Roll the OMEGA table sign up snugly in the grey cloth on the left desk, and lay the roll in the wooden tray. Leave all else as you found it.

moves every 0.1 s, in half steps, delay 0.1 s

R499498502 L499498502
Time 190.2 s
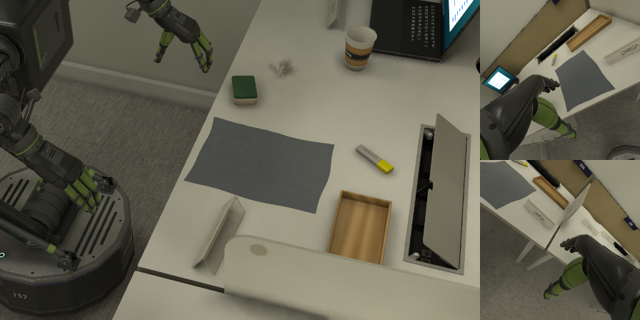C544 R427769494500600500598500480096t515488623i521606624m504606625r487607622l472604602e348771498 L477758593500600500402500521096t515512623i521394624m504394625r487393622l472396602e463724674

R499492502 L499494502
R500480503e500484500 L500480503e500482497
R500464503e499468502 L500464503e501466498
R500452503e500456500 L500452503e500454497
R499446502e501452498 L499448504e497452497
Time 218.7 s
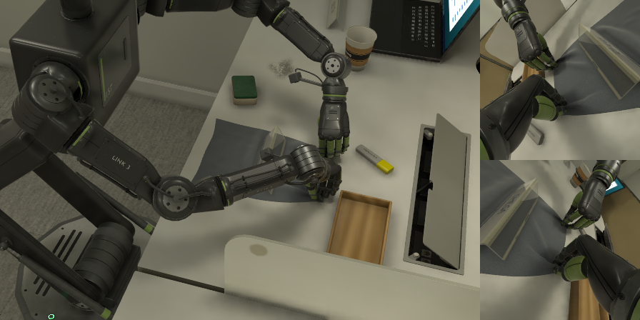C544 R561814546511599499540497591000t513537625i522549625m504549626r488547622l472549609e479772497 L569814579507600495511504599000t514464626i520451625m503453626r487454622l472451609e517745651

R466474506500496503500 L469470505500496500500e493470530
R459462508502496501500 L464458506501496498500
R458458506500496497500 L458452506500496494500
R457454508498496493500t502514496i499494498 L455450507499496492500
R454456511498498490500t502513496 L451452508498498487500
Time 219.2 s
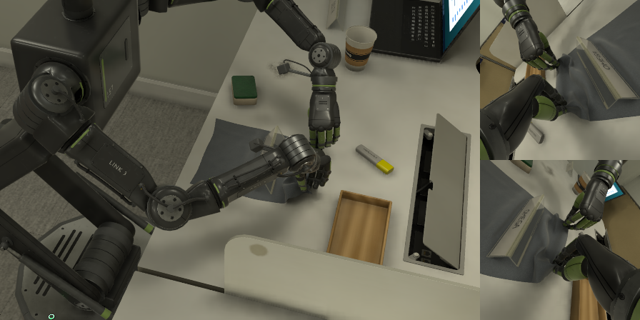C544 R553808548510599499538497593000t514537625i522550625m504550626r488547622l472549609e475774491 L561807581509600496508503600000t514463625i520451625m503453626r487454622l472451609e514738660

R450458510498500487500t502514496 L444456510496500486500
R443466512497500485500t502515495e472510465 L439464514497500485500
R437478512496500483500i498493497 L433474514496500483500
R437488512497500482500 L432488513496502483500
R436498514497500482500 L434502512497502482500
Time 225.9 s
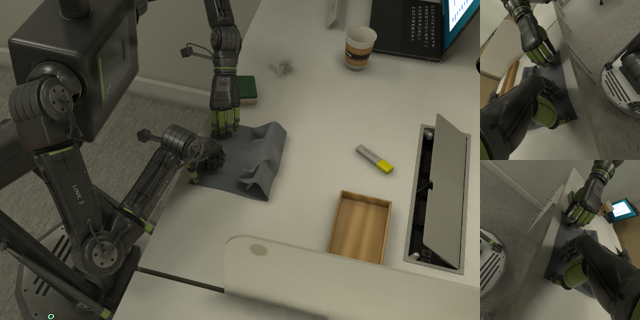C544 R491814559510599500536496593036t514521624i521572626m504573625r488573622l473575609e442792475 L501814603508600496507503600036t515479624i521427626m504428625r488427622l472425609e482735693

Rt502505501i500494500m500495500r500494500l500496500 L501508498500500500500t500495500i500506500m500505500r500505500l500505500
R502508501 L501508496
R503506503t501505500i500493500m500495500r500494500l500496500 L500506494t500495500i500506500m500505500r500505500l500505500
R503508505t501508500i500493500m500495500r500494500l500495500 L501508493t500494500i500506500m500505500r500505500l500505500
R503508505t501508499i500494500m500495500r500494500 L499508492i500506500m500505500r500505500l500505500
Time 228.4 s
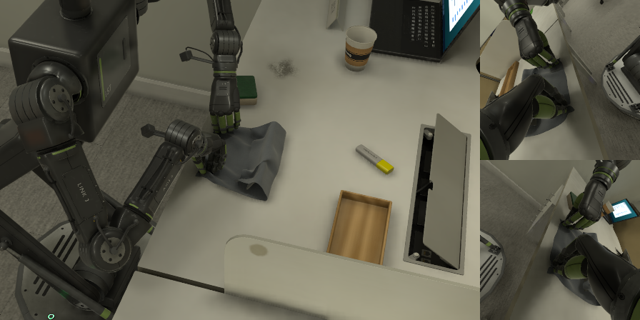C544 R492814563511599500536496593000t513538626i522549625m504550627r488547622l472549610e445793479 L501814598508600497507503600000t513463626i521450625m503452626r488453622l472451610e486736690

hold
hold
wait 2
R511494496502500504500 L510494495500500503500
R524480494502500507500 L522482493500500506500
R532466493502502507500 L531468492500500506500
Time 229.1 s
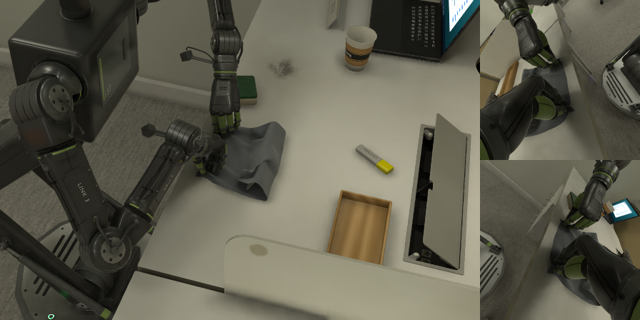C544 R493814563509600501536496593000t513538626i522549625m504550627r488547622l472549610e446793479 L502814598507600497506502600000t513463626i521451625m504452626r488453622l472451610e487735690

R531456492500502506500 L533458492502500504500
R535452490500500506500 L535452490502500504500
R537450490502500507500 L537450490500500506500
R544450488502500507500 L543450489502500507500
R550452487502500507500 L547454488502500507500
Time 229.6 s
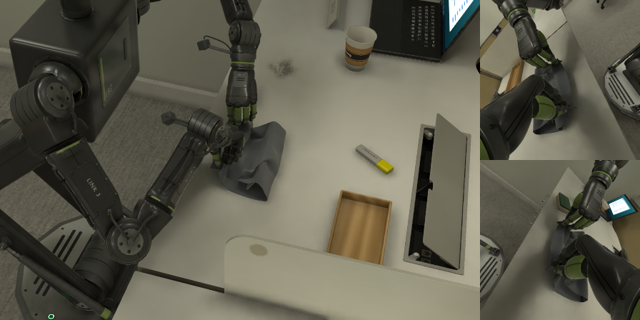C544 R503803561503600502537498593000t513538626i522549625m504550627r488547622l472549610e457787480 L512803596502600498506502600000t513463626i521451625m504452626r488453622l472451610e490732688

R557460485502500510500 L554462486502500510500e533480473
R563470485502500513500e540472518 L560472485504500511500
R564484483502500513500 L564484483504500511500
R563496485502500513500 L563496485502500513500e543500455
R561502486504500511500 L559504487502500513500e542500454
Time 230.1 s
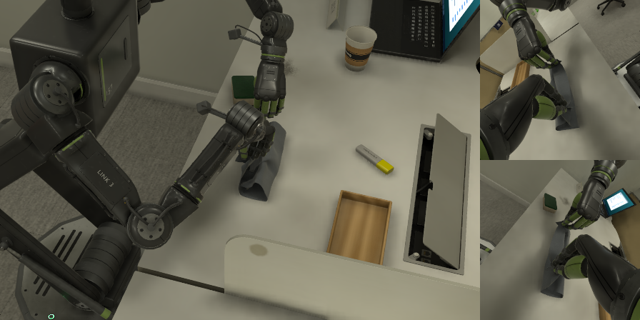C544 R519794557492600503537500593000t513538626i522549625m504550627r488547622l472549610e468779484 L527795592492600501506500600000t513463626i521451625m504452626r488453622l472451610e500729680

R554514486502500510500 L554512488504500511500e539510454
R549522486502500510500 L547520488502500510500e533514458
R542526488504500508500 L540524490502500510500
R531528492502502507500 L529528493502500507500
R520530496500502506500 L520530496502498504500
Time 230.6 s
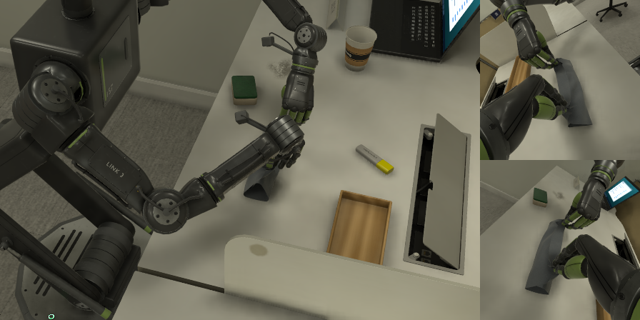C544 R533799554481598506536501593000t513538626i522549625m504550627r488547622l472549610e475774490 L541799589481598503507499600000t513463626i521451625m504452626r488453622l472451610e510731667

R511530496500500503500 L510528498502498504500
R505526497500500503500 L504522498502500504500
R503514497500500503500 L501512498
hold
L498500499
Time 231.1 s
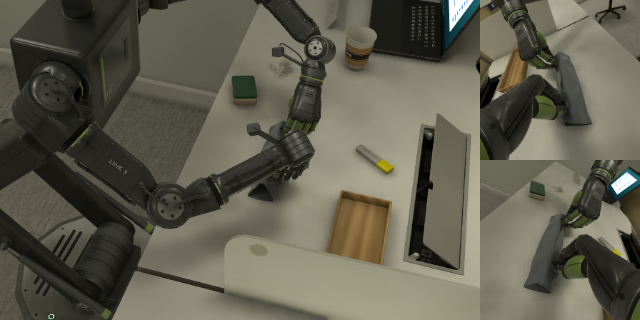C544 R537806553477597507537502593000t513538626i522549625m504550627r488547622l472549610e476774494 L545805588476597504507498600000t513462626i521451625m504451626r488453622l472451610e512736663

R496498499
hold
hold
R501498496t503515495i499494498m500495497 L502500501t503485495m500504498r500499500
R502498491t502504498i499504501m499505499r499509501l498508502 L505498504t502495498i500496501m500495500r499492501l497492502
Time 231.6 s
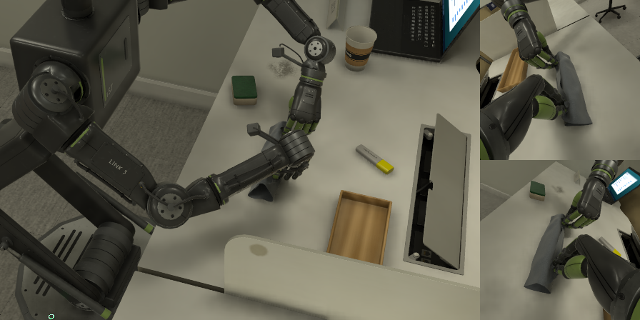C544 R537806553477597507537502593000t513538626i522549625m504550627r488547622l472549610e476774494 L545806588476597504506498600000t513462626i521451625m504451626r488453622l472451610e512736663

R502498491t502484500i500523503m499522500r498528503l497522503 L505498504t502514500i501476503m500477501r498473503l497475502
R502498491t502471499i500533501m500532500r498535500l500534500 L505498504t501530500i500471501m500468500r498465501l500467500
R502498491t501470499i500530500m501524500r500527499l502528498 L505498504t501528500i500472499m500476500r500475499
R502498491t500482499i499517498m501512499r502512498 L505496504t500518499m501488499r502490498l502486498
R502498491i499509498m500507499r502505499l502507498 L505496504i500492499m500492499r502493498l502493498
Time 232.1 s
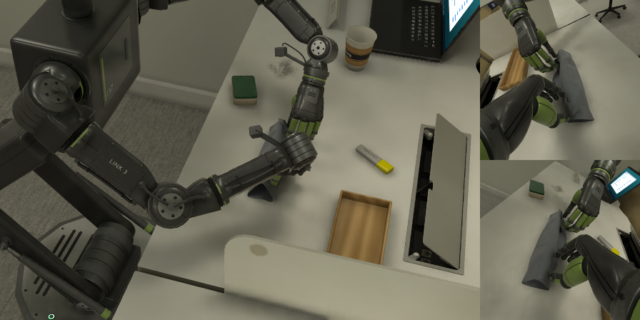C544 R538806551477597507537502593047t515515625i522577628m504579626r486580623l471581611e476773493 L547806590476597504507498600048t515485626i521423627m504422627r486421623l471419611e512736663

R502498491 L505498504i500497499m500494499r501495499
R502498491i500502499r500502499 L503498503
R503496490 L506496502l500499500
R507494482500504494500 L512494502500496494500
R509490477496510489500 L518492500501490490500
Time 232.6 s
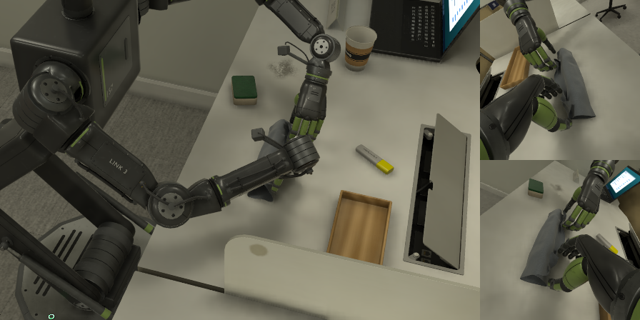C544 R539806549477597507537502593062t515508625i521585626m504585626r487586622l473588609e477772493 L549806591477597504506498600062t515492625i521415625m504415625r487414622l473412609e513736662

R505484475493518486500 L514484502502482486500e490478518
R500480479495524485500 L508478506501476483500
R492476485495528485500 L499474507499472483500
R488474490495532488500 L492474509499468486500
R487476494495532488500 L491474511499468486500
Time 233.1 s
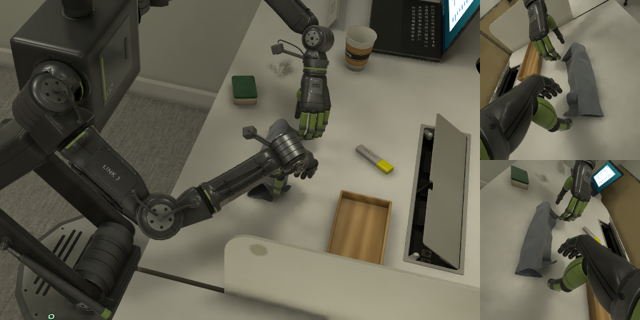C544 R541802543490599505553501585062t515508625i521585626m504586625r487586621l473588609e472774485 L552802592489599501488498599062t515492625i521415625m504414625r487414622l472412609e509731669

R487478494495532488500 L489476509499468486500
R485480496498534490500 L489480507501466490500
R484484494500534494500 L488484505500466494500e480472520
R485488496500534497500 L483488504497466497500e484474513
R486494498501536498500 L483492504497464500500e483494517
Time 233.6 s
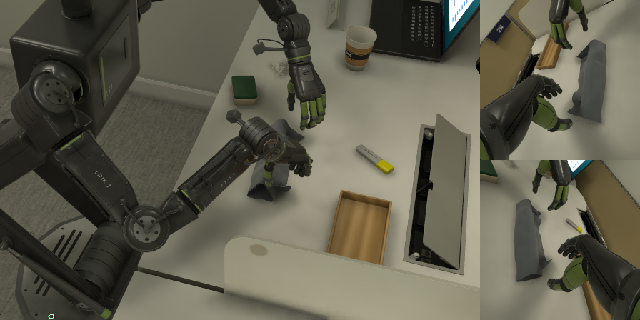C544 R538797542500600503577498563062t515508625i521585626m504586625r487586621l473588609e466777480 L550797595499600499457501590062t515492625i521415625m504414625r487414622l472412609e502724677

R482496500504536501500 L483496504497464503500e484512518
R482494500504534501500 L483496504497464503500e487508515
R483498501503534503500 L483498504497464503500e492504506
R483498501503534503500 L485496503497464503500
R483498499503536500500 L483496504499466502500
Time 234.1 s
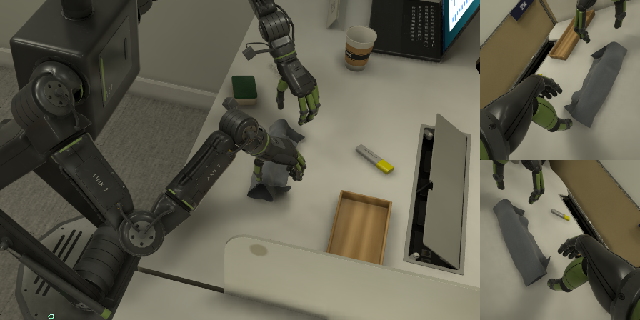C544 R534796542501600505594497534062t515508625i521585626m504586625r487586621l473588609e463782482 L546796596499600496430502571062t515492625i521415625m504414625r487414622l472412609e498725681

R483496499503536500500 L483494504497466500500
R482496500502534501500 L483496504497464503500
R483496501502534501500 L485498503497464503500
R483498501503534500500 L485498503497466500500
R484498500503530500500e500504516 L486496504497470500500
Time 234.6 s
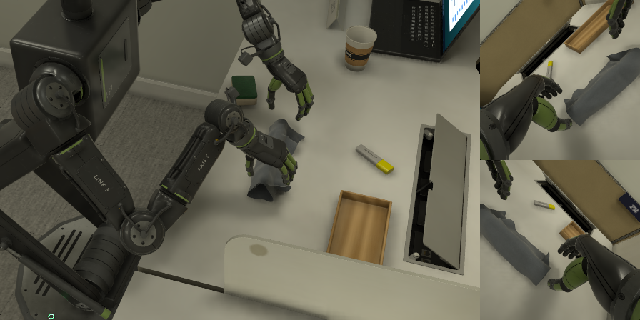C544 R530795542503600507600497501062t515508625i521585626m504586625r487586621l473588609e463786486 L543795598499600493410502544062t515492625i521415625m504414625r487414622l472412609e497727682

R487498500502522501500 L487496502499476502500
R492498501502516501500 L492498501500484500500
L496498499500492500500
hold
R497496497
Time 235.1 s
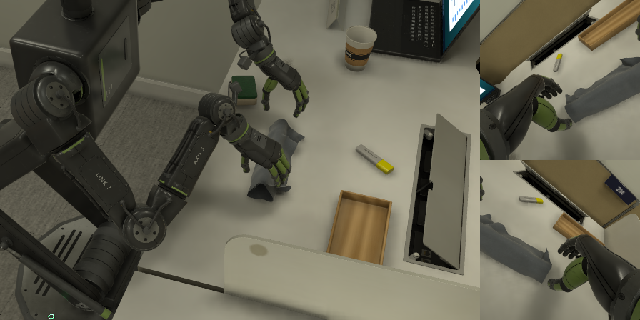C544 R528795543504600509598498481062t515508625i521585626m504586625r487586621l473588609e463787490 L541795598501600491403503525062t515492625i521415625m504414625r487414622l472412609e498728681

hold
hold
hold
L496498499
hold
L496498499
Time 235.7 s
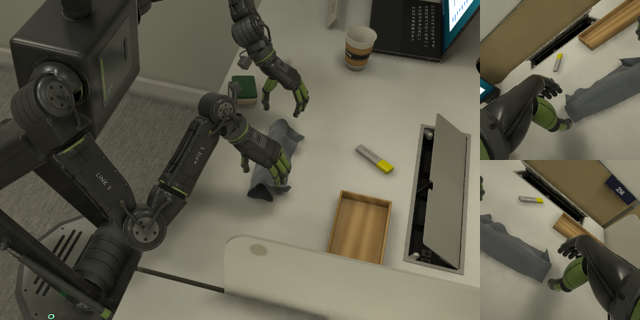C544 R527795543503600509598498482062t515508625i521585626m504586625r487586621l473588609e463787489 L540795598500600491403503525062t515492625i521415625m504414625r487414622l472412609e498728681

hold
hold
R499514504500506500500t500505500i500496500m500495500r500495500l500495500 L504512498502500501500t500496500i500505500m500505500r500505500l500505500
R501532508500512500500 L510530498
R501546508500512500500i500496500m500495500r500495500l500496500 L510544498500502503500t500496500i500505500m500505500r500505500l500504500
R500550506500508500500t500504500i500496500m500495500r500495500l500496500 L508550499t500496500i500505500m500505500r500505500l500504500
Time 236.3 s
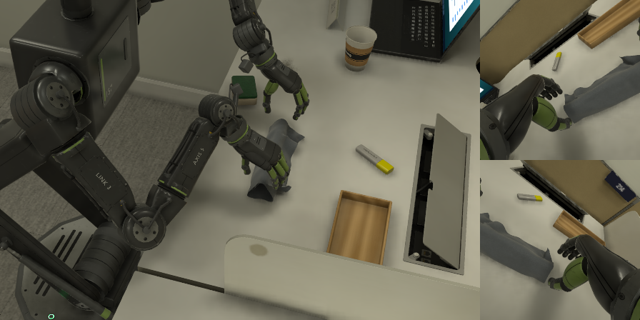C544 R528799544504600508597498477056t515511625i521582626m504582626r487582621l473583609e462789491 L541799598500600492403502525056t515489625i521418625m504418625r487418622l472416609e499729680

R500544503t500504500i500495500m500495500r500495500l500495500 L503544500t500496500i500505500m500505500r500505500l500505500
R497534500t500504500i500495500m500495500r500495500 L498532499t500496500i500505500m500505500r500505500
R496518499t500504500i500494500m500495500r500495500l500496500 L497516497t500496500i500505500m500505500r500505500l500505500
Rt500504500i500494500m500495500r500495500l500496500 Lt500496500i500505500m500505500r500505500l500505500
Rt500504500i500494500m500494500r500495500l500495500 L498498499t500495500i500505500m500505500r500505500l500505500
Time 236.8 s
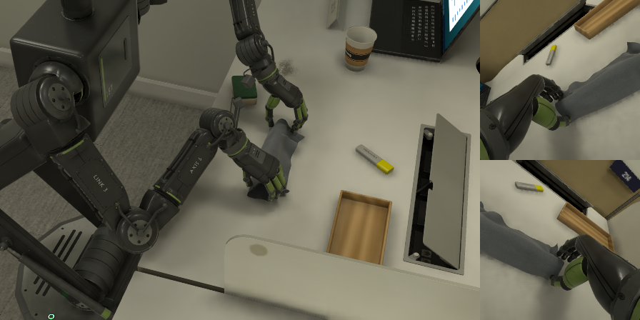C544 R528809545504600508597498474043t515517625i521576626m504575626r487575621l473578609e458793492 L543809598498600492403501526043t515484625i521426625m504425625r487425622l472423609e501733678

Rt500505500i500494500m500494500r500495500l500495500 Lt500495500i500505500m500505500r500505500l500505500
Rt500505500i500494500m500494500r500495500l500495500 Lt500495500i500505500m500505500r500505500l500505500
Rt500505500i500493500m500494500r500495500l500495500 Lt500495500i500505500m500505500r500505500l500505500
Rt500505500i500493500m500494500r500495500l500495500 Lt500494500i500505500m500505500r500505500l500505500
R498498499t500506500i500493500m500494500r500495500l500495500 Lt500494500i500505500m500505500r500506500l500505500
